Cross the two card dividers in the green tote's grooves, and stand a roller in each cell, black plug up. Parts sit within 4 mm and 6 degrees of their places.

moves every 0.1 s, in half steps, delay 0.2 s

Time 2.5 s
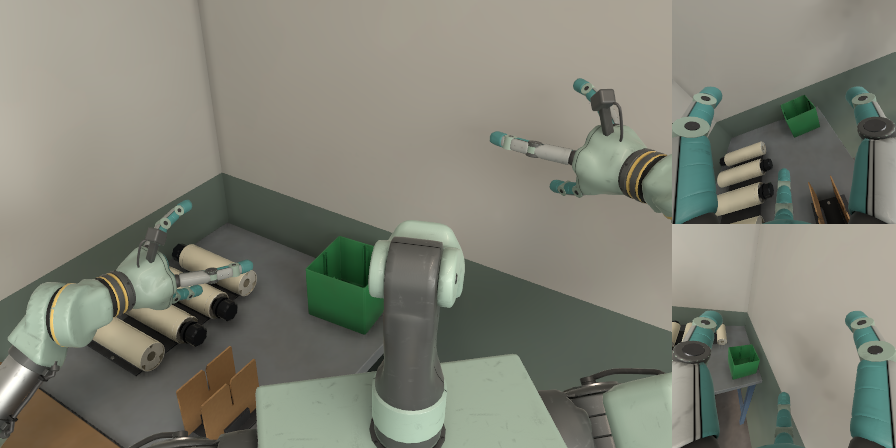C533 R571600454456513589589521541142t500418647i571541647m429541647e634583343 L448647456562517577579484440142t500582647i571459647m429459647e377675364

R526484492503492522500t500512500i490494500m510494500 L499504502496502502500t500488500i489506500m511506500
R541474489506484538500i490494500m510494500 L493518509488504506500t500488500i490506500m510506500
R553468488508478549500t500510499i491495499m509495499 L488534519479506511500t500490500i491505500m509505500
R560464491507472559500t500506500i491495500m509495500 L482556529467510520500t500494500i490506500m509506500
R563464494507466566500t500505500i490495500m510495500 L480574535458514525500t500495500i490506500m510506500
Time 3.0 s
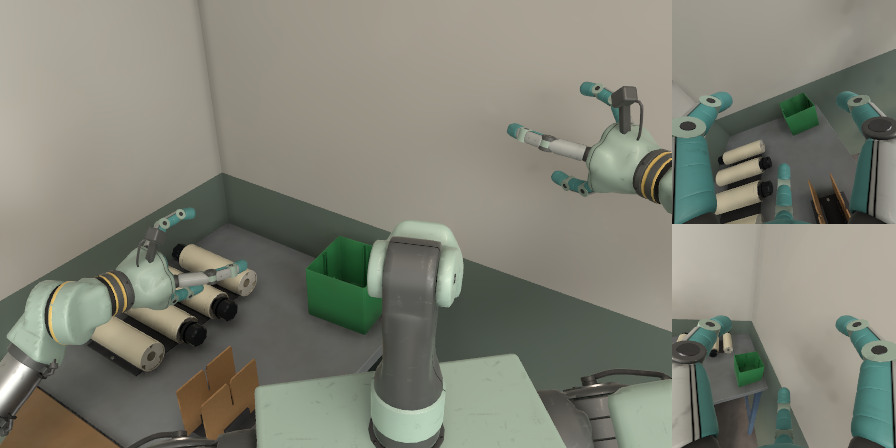C533 R574597453451505587584531545125t500429647i561535647m439535647e640589342 L448649457563521575578483440124t500570647i561465647m439465647e377674365

R556466496504458569500t500505500i490494500m510494500 L485586529450518532500t500495500i490506500m510505500
R546472500502452570500t500506500i490494500m510494500 L496590518445520535500t500494500i490506500m510505500
R522482507498446564500t500508500i490494500m510494500 L515586497445522541500t500493500i490506500m510506500
R498492516495440559500t500508500i490494500m510494500 L532582479447520545500t500492500i490506500m510506500
R463500525489434550500t500509500i490494500m510494500 L542578462449516549500t500491500i490506500m510506500
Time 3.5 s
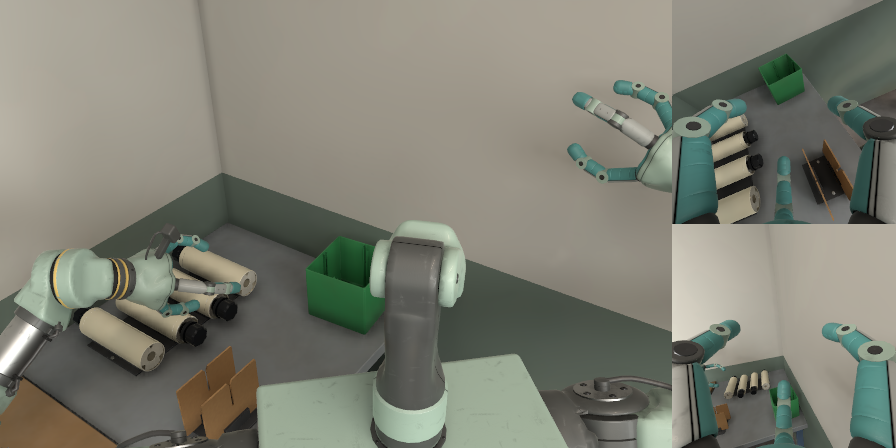C533 R585590452434476572548560564097t500439647i547527647m453527647e656621349 L445665463563553557575479437097t500561647i547473647m453473647e377668374

R431506530484428541500t500508500i490494500m510494500 L544578450453512554500t500491500i490506500m510506500
R393510533478426526500t500509500i489494500m511494500 L539576444459504556500t500491500i489506500m511506500
R363512533473426515500t500509500i489494500m511494500 L528574441466498560500t500491500i489506500m511506500
R341510528470430499500t500512500i489494500m511494500 L519566446475492554500t500488500i489506500m511506500
R329506521467434490500t500512500i489494500m511494500 L512554456482490546500t500488500i489506500m511507500
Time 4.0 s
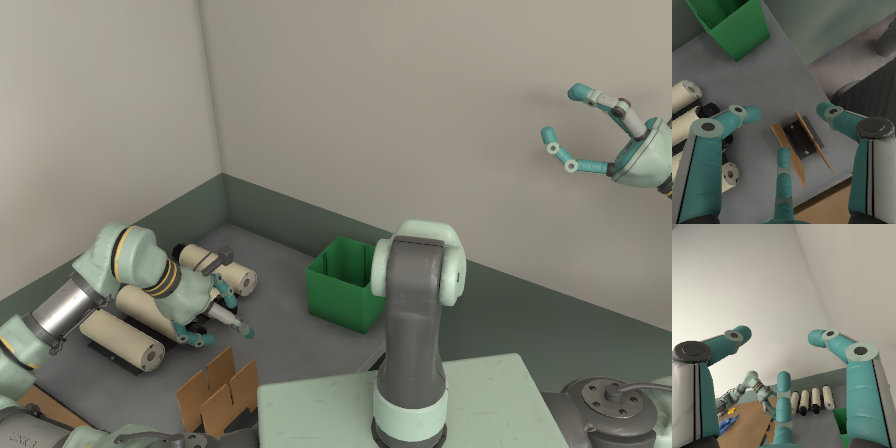C533 R575591457418460540496574567066t500452647i532519647m468519647e659638374 L453682454542586529576485437065t500548647i532482647m468481647e381660390

R325498510468442480500t500512500i489493500m511493500 L505538468487492533500t500487500i489507500m511507500
R321492502467448471500t500512500i495497500m505497500e413442658 L502524478493494522500t500487500i495503500m505503500
R321486492465458463500t500512500i495497500m505497500 Lt500487499i495503499m506503499
R321482482464466455500t500513500i496498500m503498500 Lt500487499
R323476474463474446500t500503499i494497498m506497498 Lt500494497i489506495m511506495
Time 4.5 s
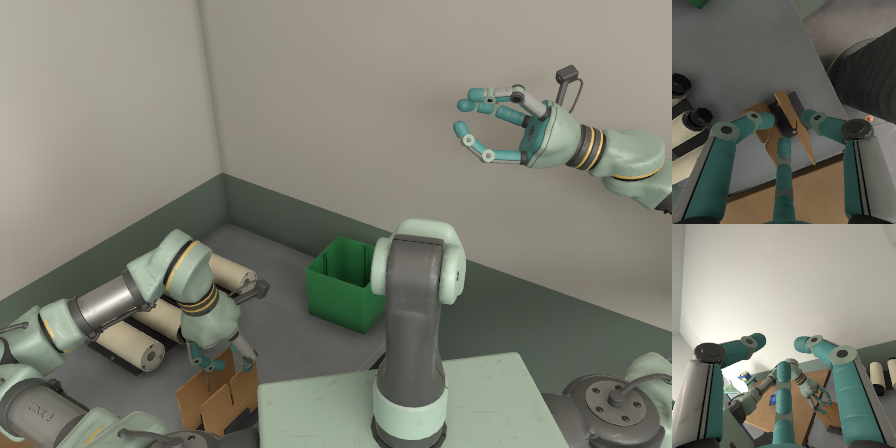C533 R541592460404473509480588543033t500470647i519511647m481511647e648638410 L454692447516597521581499442032t500529647i518489647m481489647e386655400

R325474468464482439500t500511495i483490491m517490491 Lt500498500i498501500m501501500
R329470463465488435500t500502499i497498498m503498498e365304534 Lt500496499i495503498m505503498
R335470461466496433500t500511496i490494494m510494494e350302510 Lt500487495i487508492m514508492
R351470460470500438500t500515493i486492490m514492490e348318490 Lt500499501i502499501m499499501
R371472460473504444500t500497502i505503503m495503503e351348480 L500498497t500496498i494503497m506503497
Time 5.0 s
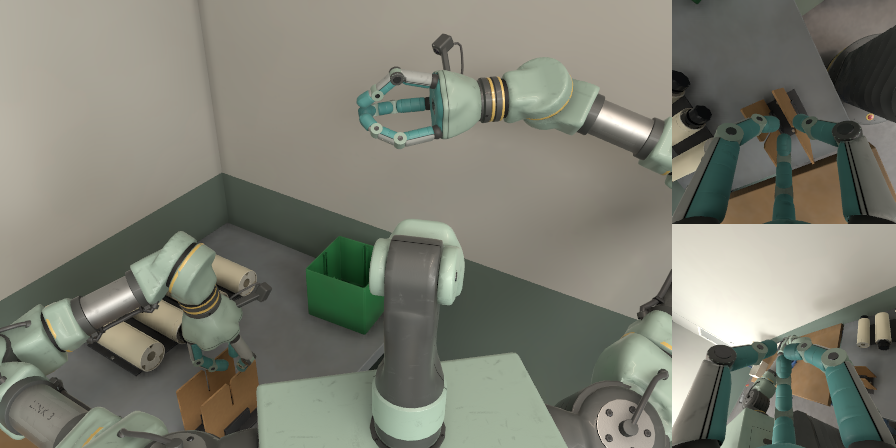C533 R506589455401511494510598519008t500482644i508505643m492505643e627609427 L454693447515597521581500442015t500519645i512493645m488493645e387655401

R395476466478506453500t500499501i499501500m501501500 Lt500506504i509494505m491494505
R420482473484506462500t500493505i510507506m491507506 Lt500503502
R451488482490504477500
hold
Ri503502501
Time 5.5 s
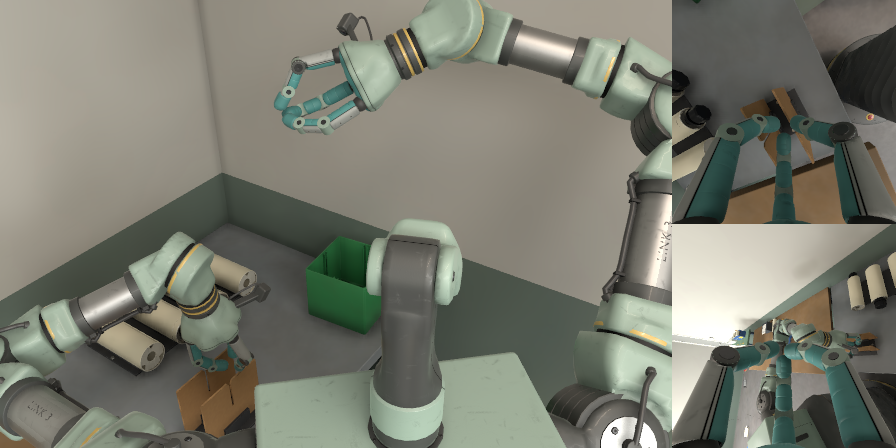C533 R483586449411544492544590502010t500484645i510506644m490506644e599580424 L453693447515597521581500442016t500517646i514492646m487492646e387654401

hold
hold
hold
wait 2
R504496495 L502496497
hold
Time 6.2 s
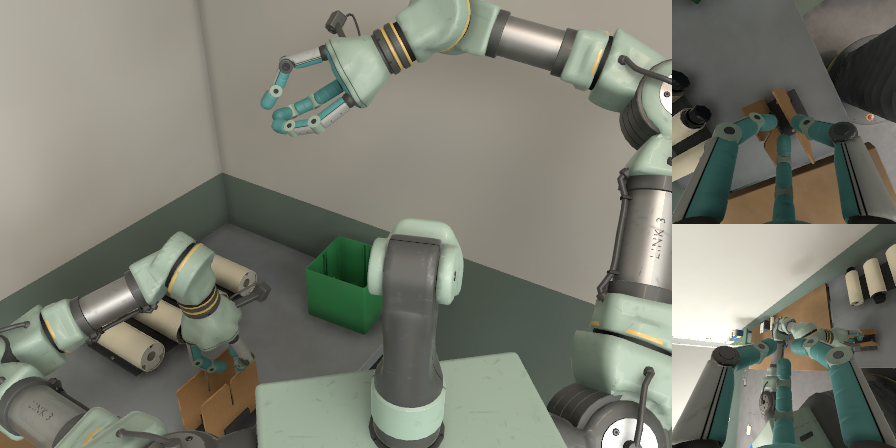C533 R481586448412546492546589501019t500482647i515509647m485509647e595577423 L454693447515597521581500442020t500518647i516491647m485491647e387655401

hold
L502496497
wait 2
L501512498499500502500
L501526498
L501542498
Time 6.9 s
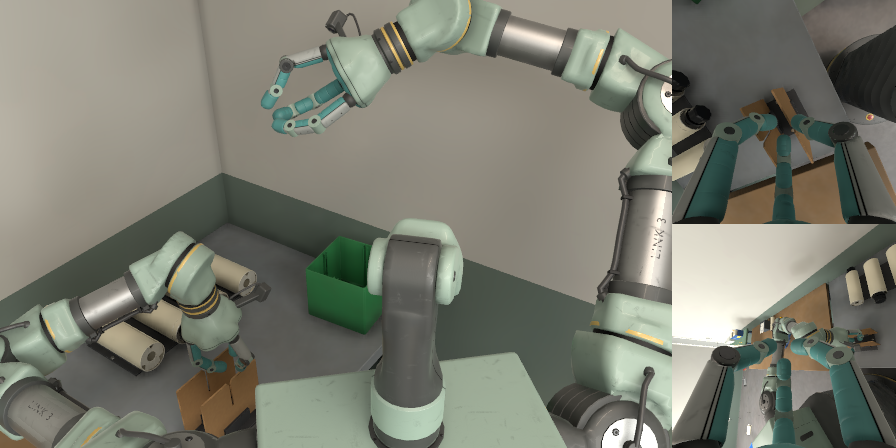C533 R482585448412546492546589501019t500482647i515509647m485509647e595577423 L454693447515597521581500442020t500518647i516491647m485491647e387654401

L501548498t500496500i496502500m504502500
L500548497t500495500m504503500
L500542497t500495500i495503500m505503500
L502528497t500495500i495503500m505503500
Lt500495500i495503500m505503500
